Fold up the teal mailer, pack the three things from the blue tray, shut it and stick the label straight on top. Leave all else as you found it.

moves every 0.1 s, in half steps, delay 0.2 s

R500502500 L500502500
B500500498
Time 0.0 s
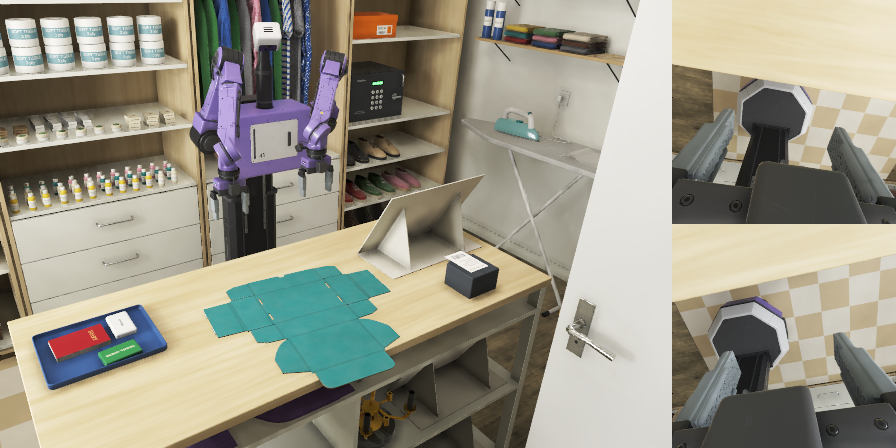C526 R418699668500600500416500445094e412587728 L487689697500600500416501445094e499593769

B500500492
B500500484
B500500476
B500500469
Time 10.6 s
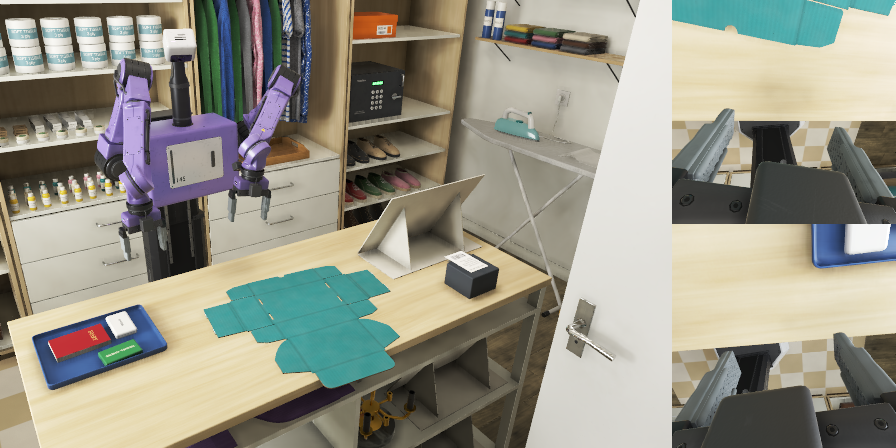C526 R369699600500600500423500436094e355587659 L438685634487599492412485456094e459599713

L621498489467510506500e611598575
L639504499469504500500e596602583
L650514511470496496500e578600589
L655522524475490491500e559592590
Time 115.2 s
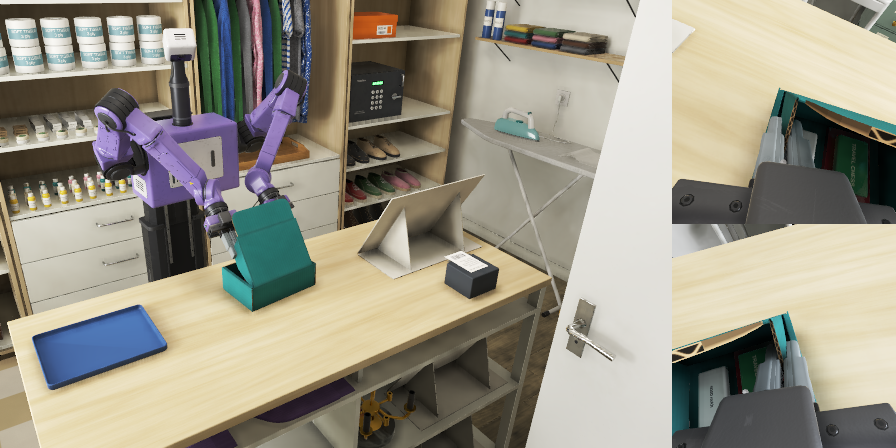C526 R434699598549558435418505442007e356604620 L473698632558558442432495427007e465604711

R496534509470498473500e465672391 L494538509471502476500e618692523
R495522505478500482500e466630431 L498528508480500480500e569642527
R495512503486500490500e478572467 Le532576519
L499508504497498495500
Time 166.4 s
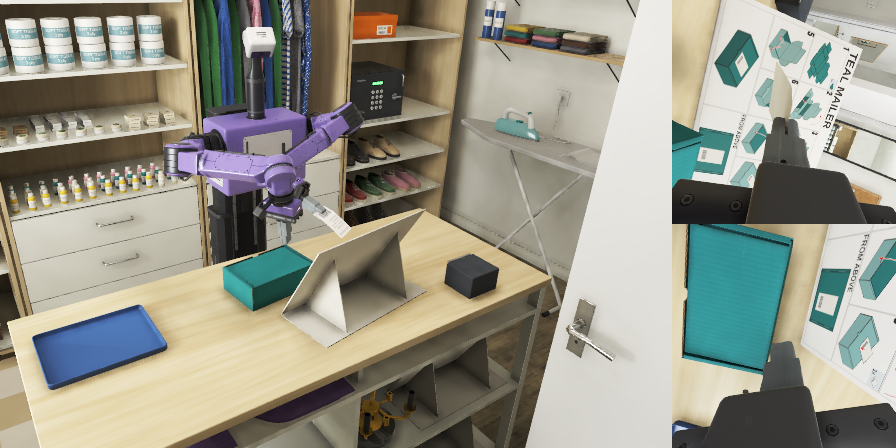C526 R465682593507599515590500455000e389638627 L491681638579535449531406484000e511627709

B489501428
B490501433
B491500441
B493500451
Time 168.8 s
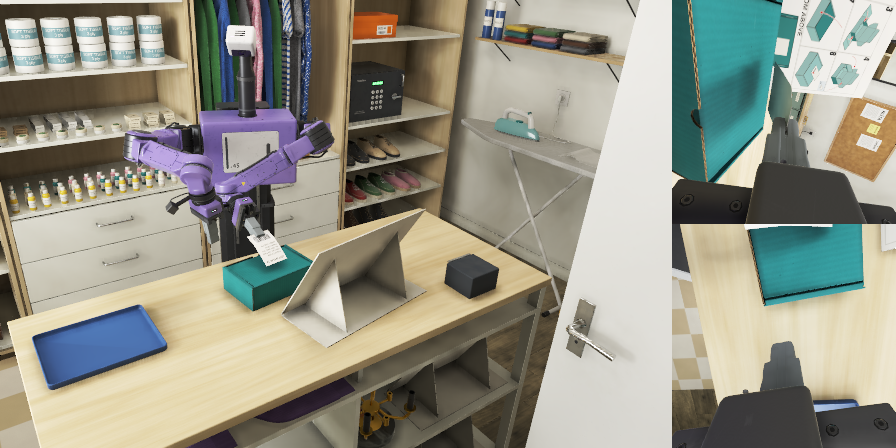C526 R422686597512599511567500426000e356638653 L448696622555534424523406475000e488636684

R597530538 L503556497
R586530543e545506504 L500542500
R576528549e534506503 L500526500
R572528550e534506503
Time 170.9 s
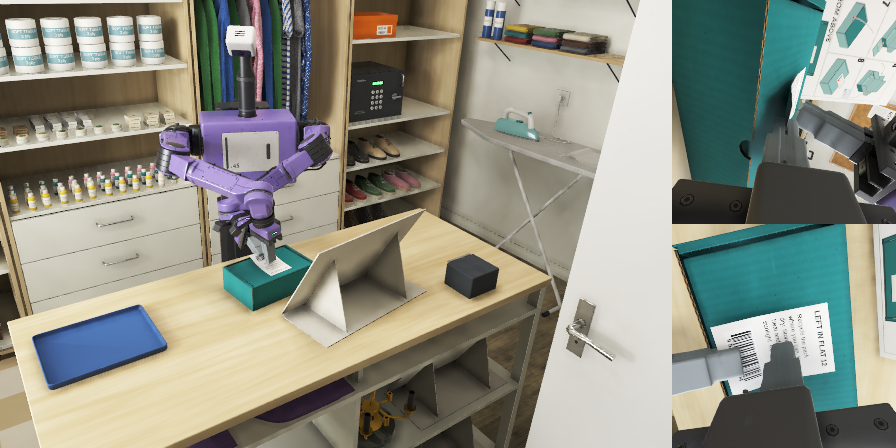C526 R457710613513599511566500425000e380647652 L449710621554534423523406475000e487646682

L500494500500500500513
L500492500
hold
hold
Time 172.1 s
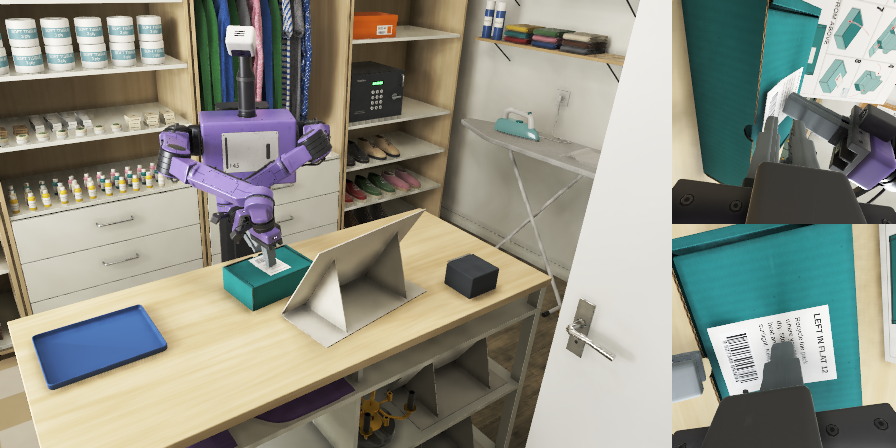C526 R457713613513598511566500425000e380649652 L446706628553539424526408471013e486642682

R502476501 L607432551535498532500e677476567
R501476502 L612438552534498530500e672490585
R499488502500500500540 L611448550530498527500
R499498502500500500540 L595460542525500521500
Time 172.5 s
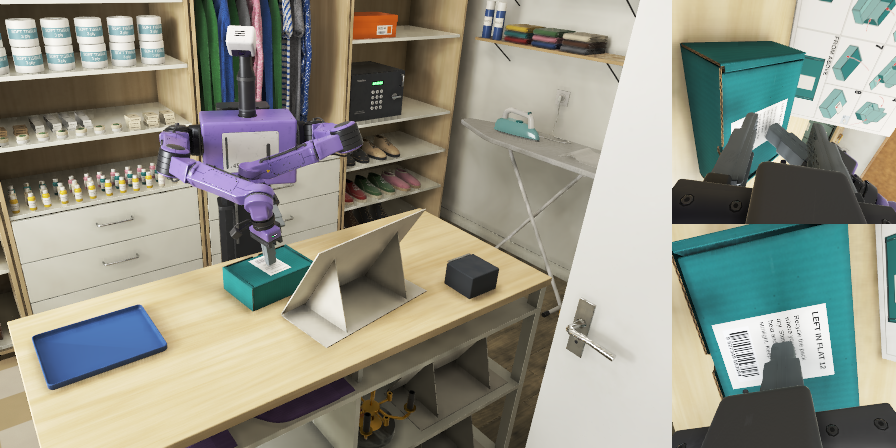C526 R457710612513599511566500425000e380649652 L462694636544561434541421454050e512636689

R500502500500500500540 L573472530518500517500
R500508500500500500537 L543486518512500509500
R498514499
R498518499 L504500501502498501500
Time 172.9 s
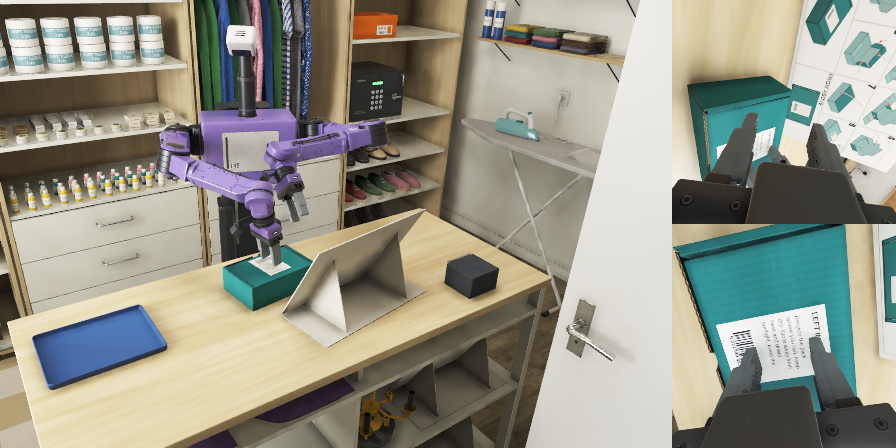C526 R457709613513599511566500425063e379648652 L478687643535575444550434444050e534637704

R498518499
R500516500
R500514500
R500510500
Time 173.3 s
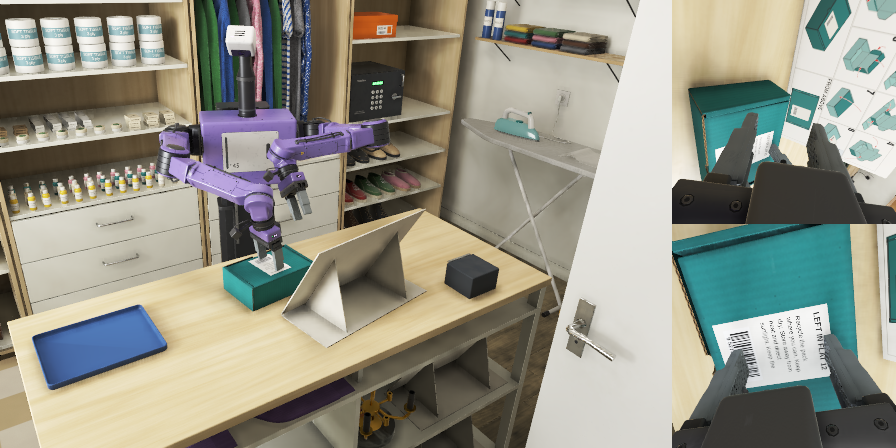C526 R457712613513599511566500425076e380649652 L479687643534576445551436443050e537638706

R500502500
R500484500
R498462499
R486428496
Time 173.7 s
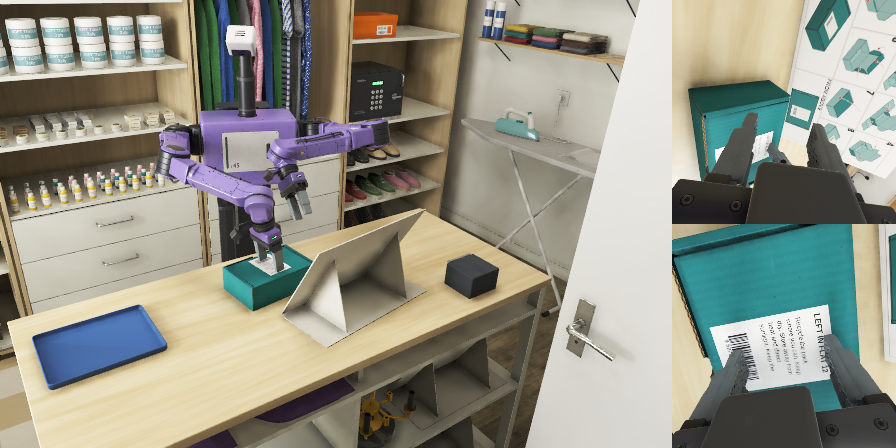C526 R457712613513599511566500425076e380649652 L479686644535576445551436443050e537638706

R469408494e471456501
R434410485
R401428476
R378446470
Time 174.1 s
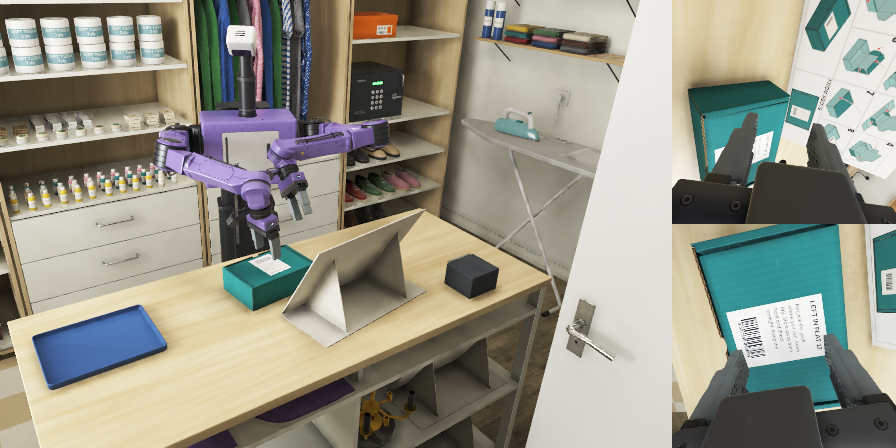C526 R454700612513599511566499425076e377644652 L479687644535576445551436443050e537638706

R369454470
R371458470e408482511
R379460472e418490513
R400468478
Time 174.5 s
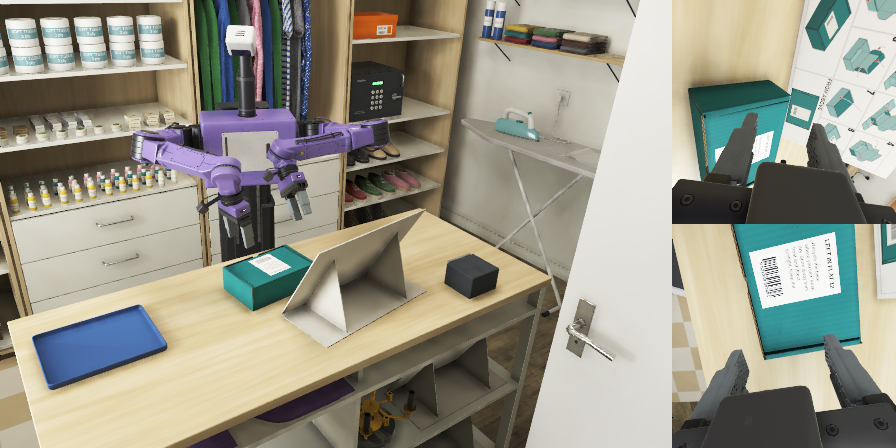C526 R433689607513599511566499425076e362638652 L479687643535576445551436443050e537638706

R424476482
R457488491
R481496495
hold
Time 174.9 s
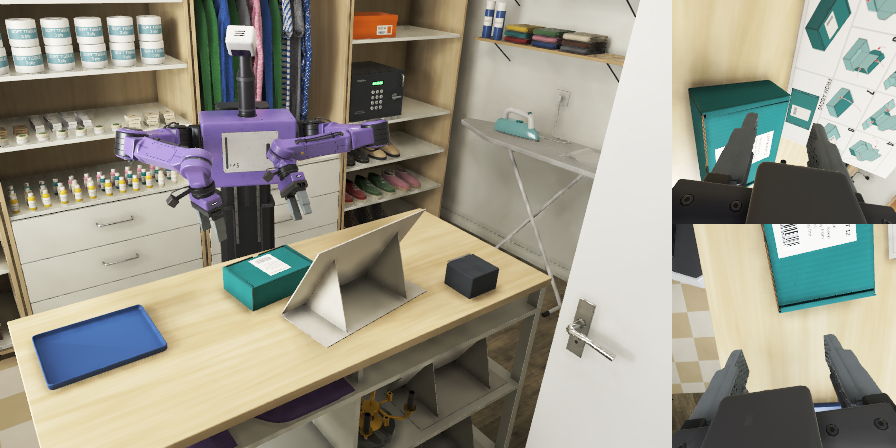C526 R417683603513598511566499425076e349637654 L479686644535576445551436443050e537638706

hold
hold
B500500501
B500500508
B500500521
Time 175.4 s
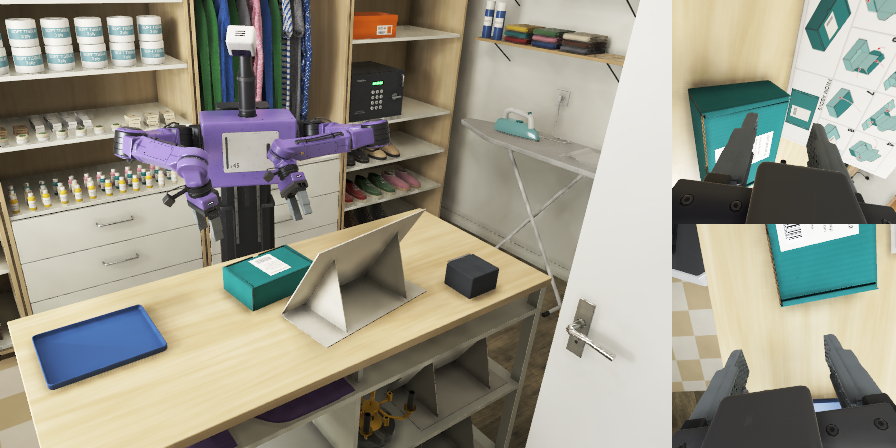C526 R416683603513599511566500425076e348636655 L479687644535576445551436443050e537638706

R504502501 L504502501 B500500536
B500500549
B500500560
R503502503 L503502503 B500500569
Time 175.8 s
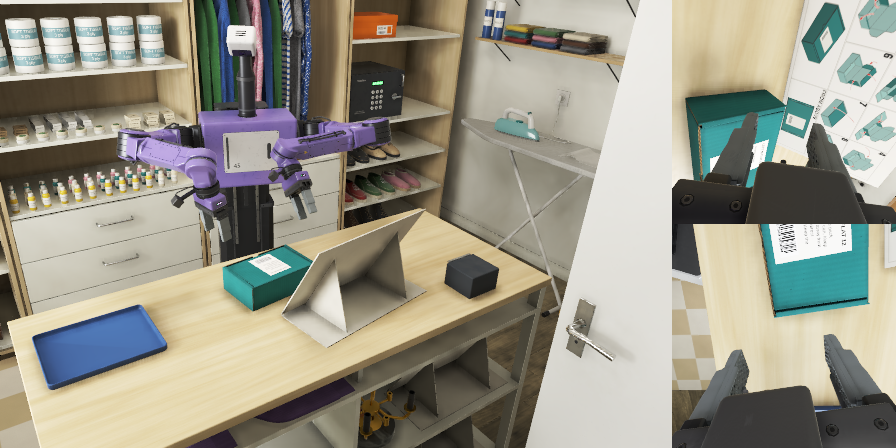C526 R423683602513598512570500429076e354636651 L484686647538576447554436446050e539638713

R501502502 B500500574
R501502502500498500500 B500500575
B500500573
B500500568
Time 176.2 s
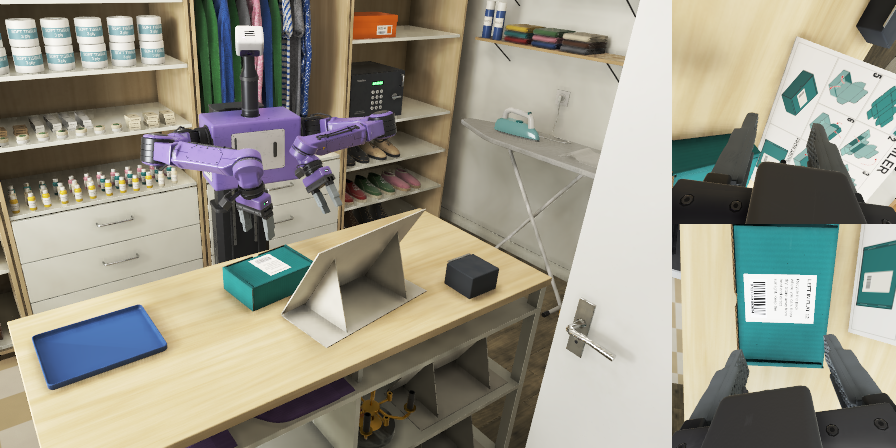C526 R454683606510599514583500444076e375636640 L505686662547576455564436457050e545638737

B500500561
B500500550
B500500537
R497502497 B500500522
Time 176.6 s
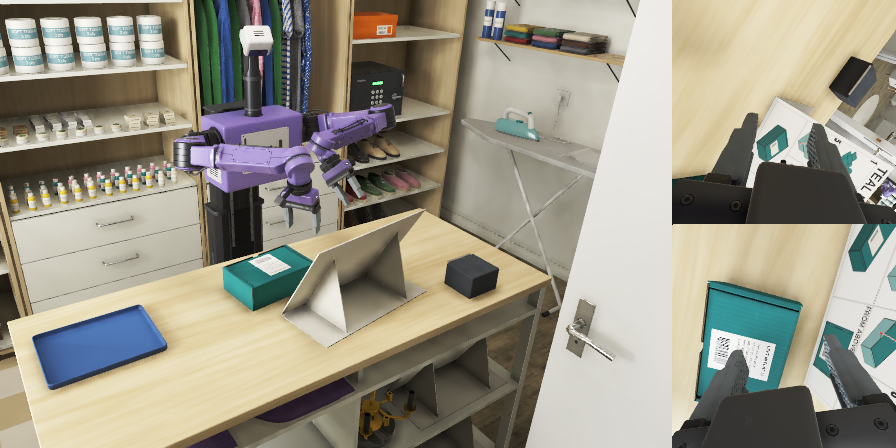C526 R483683616506599516593500462076e400636633 L522687681555576466571436471050e546638763

R495502497500502500500 L497502497
hold
L497502497
hold
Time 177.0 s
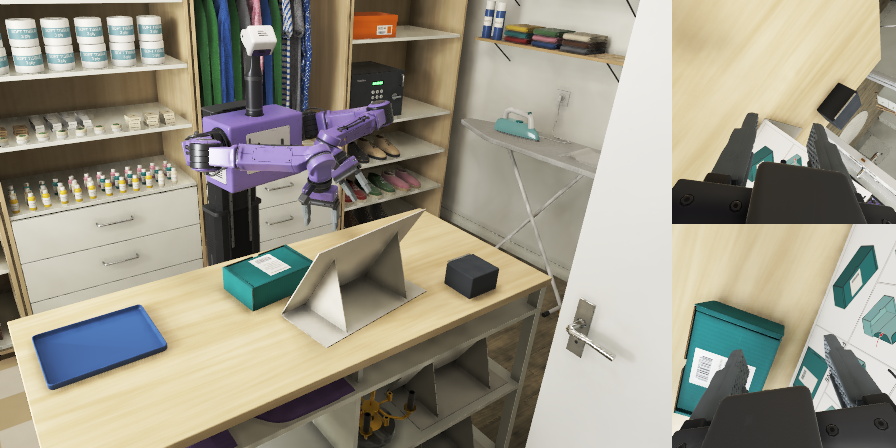C526 R494683621505599516595500469076e409636632 L528686689557576470573436477050e546638772

hold
R492506481491506496464 L511504489499504498490
R480510458482512489500 L524506471499510496500
R463516422471520478500 L540508449498518493500
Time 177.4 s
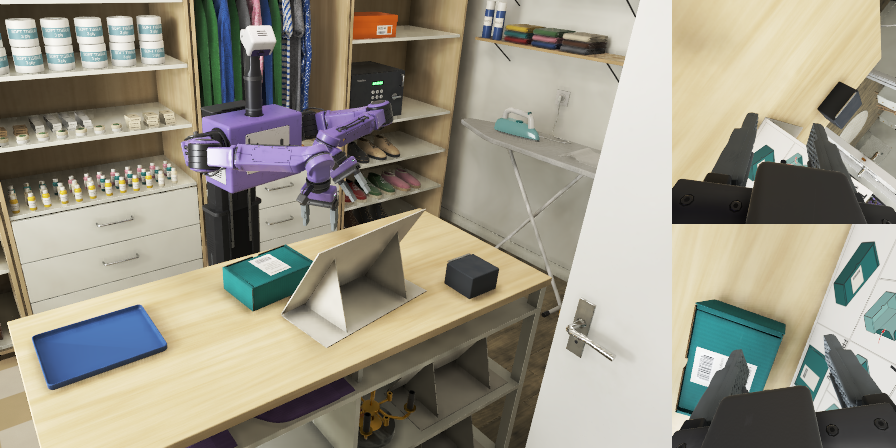C526 R493683621505599516595500469076e408636632 L527686688557576470573436476050e545638772

R451520396463528469500 L554510429495524488500
R444520376456532462500e378528484 L566512414493528486500
R440520368454534457500e374538492 L575512406494530484500
R438518366453534452500e376544500 L579512403492530481500
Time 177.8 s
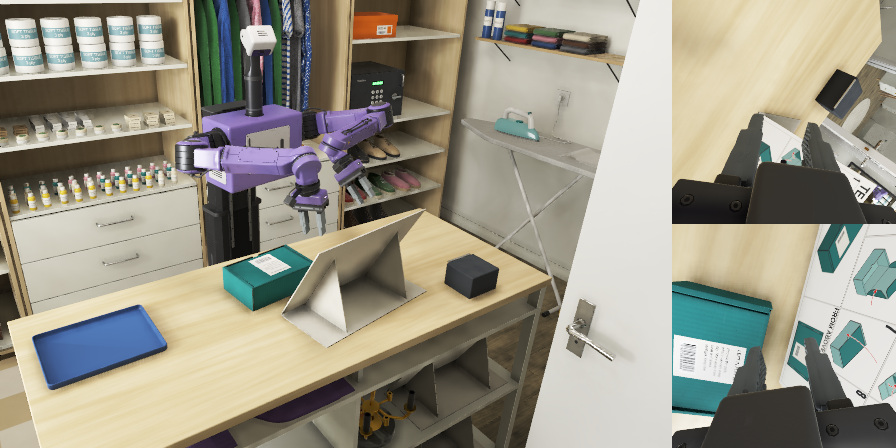C526 R488685610517599500590485460040e397637629 L533687681557574464568433471040e546640771

R436518365453534450500e381546510 L580512401493530480500
R436516367456534447500 L579514403491530479500
R437516370459530446500 L576516406493528480500
R456522379465524452500 L568524417494522484500
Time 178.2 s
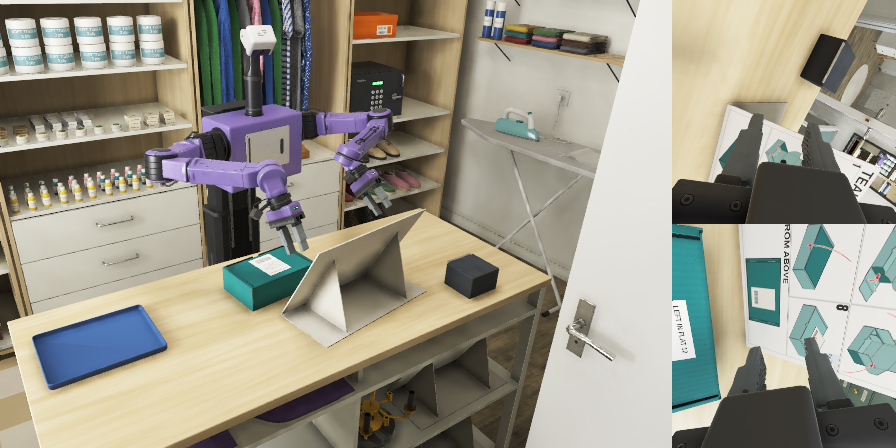C526 R477688586539586468571450452040e375645629 L546689664557566452555425463040e546645768

R479532393473518462500 L556530428495514488500e491534464
R505536419482510475500 L542532443
R523538446 L532532459
R522526473 L517520475
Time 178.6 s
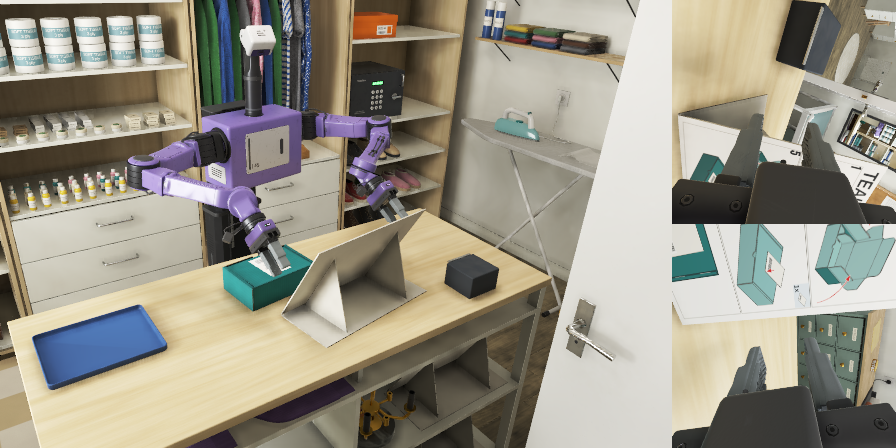C526 R469691565554563444545422456040e364651631 L558692649557559442541419458040e545651762

R513512489
hold
hold
hold
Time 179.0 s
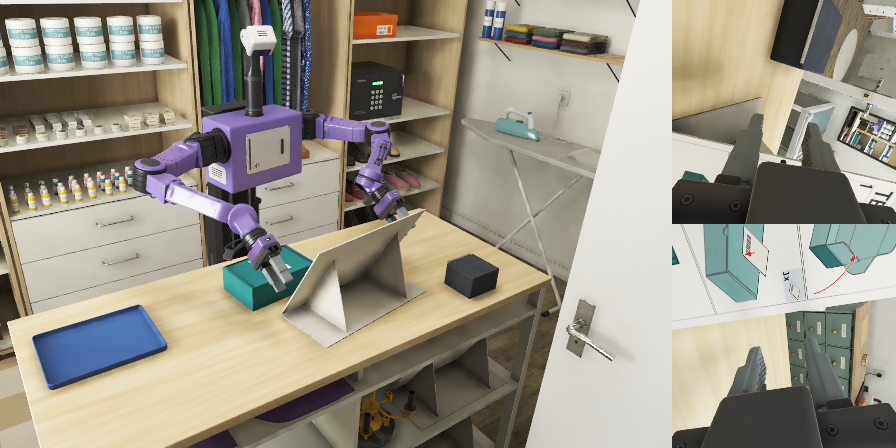C526 R472696557557557441540418459040e368653630 L562696643557558441540418459040e543654758

hold
hold
L502502501
R502502501 L501502502
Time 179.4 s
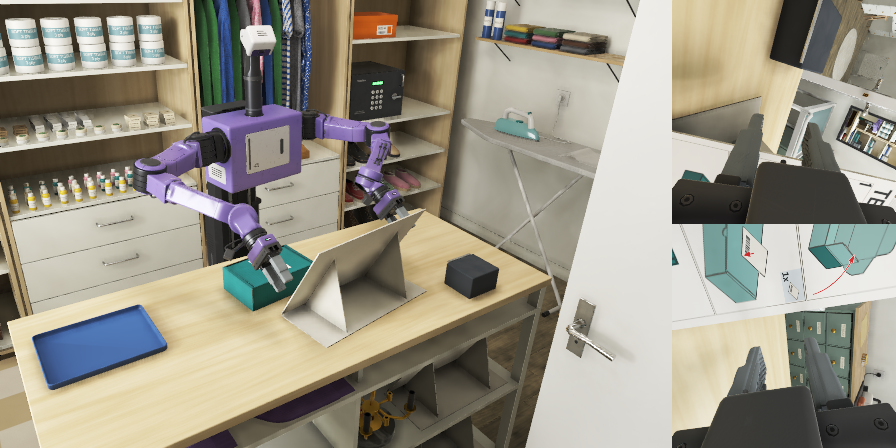C526 R472696557557557441540418459040e368653630 L562696643557557441540418459040e543654758

hold
hold
R500504500
hold
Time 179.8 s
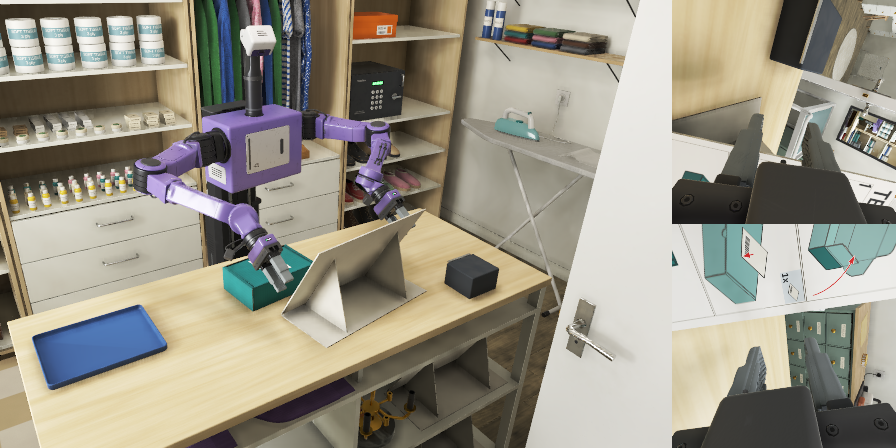C526 R472696557556557441540418459040e368653630 L562696643557557441540418459040e544654758

hold
R511514489500502500500 L512512487501502498500
R523526477 L522524471
R535538468500502500500 L532538457500504500500
R540542467500502500500 L530542450
R539532485 L514532454500502500500
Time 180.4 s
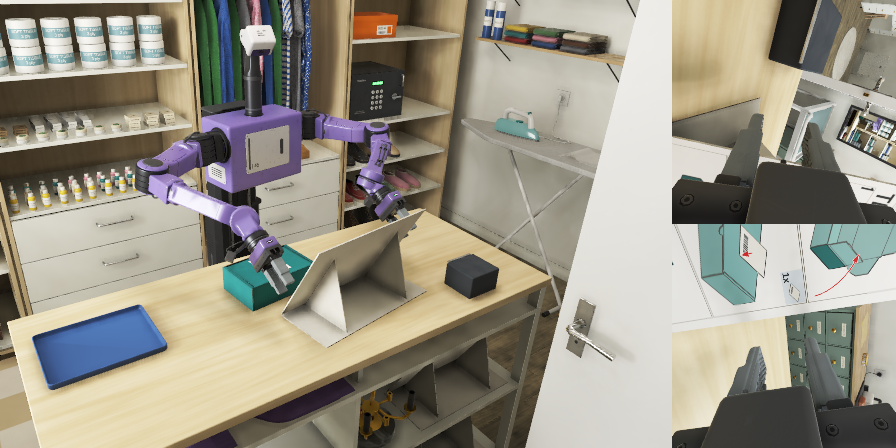C526 R474698556556557440539418458040e371653629 L564698642557557441539418458040e543655756

R536518505e531508494 L492518459
R528506518e515506498 L479506470
R520502518 L478502480
R513500512
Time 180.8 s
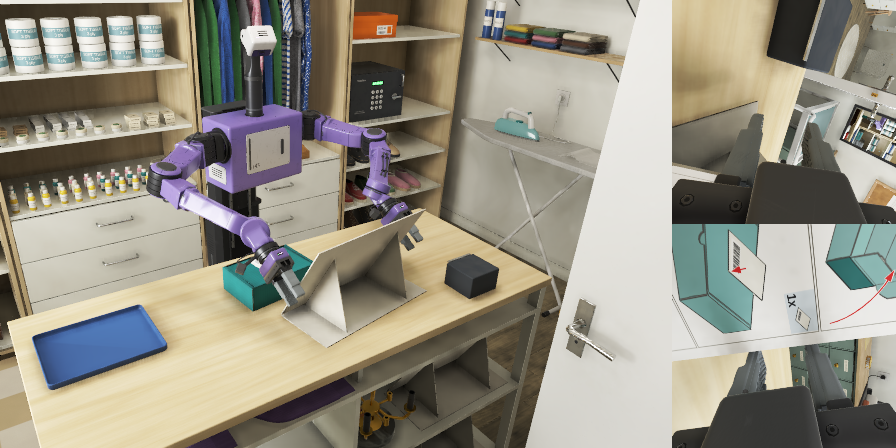C526 R481703552556558440539418458040e379655627 L567703633556558440539418458040e539659749

L495502495
hold
hold
hold
